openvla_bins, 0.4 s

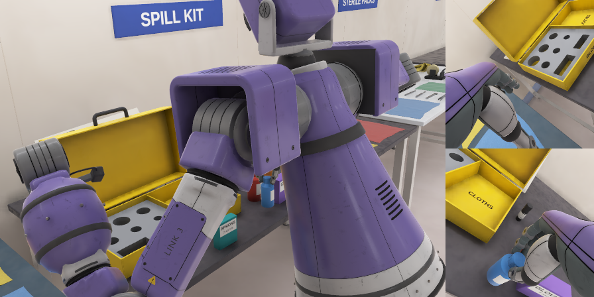R 134 92 1281, 4 94 35, -73 -21 65, 21, tips 15 27 124, 23 62 126, 7 65 127, -10 43 56. L -303 171 829, 4 94 35, 38 31 -87, 96, tips 15 12 123, 21 -106 124, 4 -106 125, -13 -107 122. Base. Camera 649, -4 -94 -35

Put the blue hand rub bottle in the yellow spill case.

109 93 117 128 126 128 17 128 128 128 128 128 128 128 128 128 128 128 128 128 128 128 128 128 128 255 128 128 128 128 128 128 128 128 128 128 128 128 128 128 128
